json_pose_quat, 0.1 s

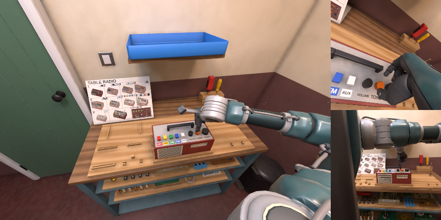R 396 -383 192, 0 0 -100, 80 -60 0, 18, tips 15 24 124, 15 70 125, 6 43 73, -10 40 65, -21 39 59. Base. Head -31 40. Camera 124 -49 634, 66 -39 -64, -51 -86 0
{"arm": {"position": [0.396, -0.383, 0.192], "rotation": [0.001, 0.894, 0.448, 0.001], "gripper": 0.018, "thumb": [0.015, 0.024, 0.124], "index": [0.015, 0.070, 0.125], "middle": [0.006, 0.043, 0.073], "ring": [-0.010, 0.040, 0.065], "little": [-0.021, 0.039, 0.059]}, "base": [0.000, 0.000, 0.000], "head": [-0.532, 0.694]}

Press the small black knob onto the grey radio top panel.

{"arm": {"position": [0.403, -0.369, 0.194], "rotation": [0.000, 0.858, 0.514, 0.001], "middle": [0.006, 0.043, 0.074], "ring": [-0.010, 0.040, 0.066], "little": [-0.021, 0.039, 0.060]}}
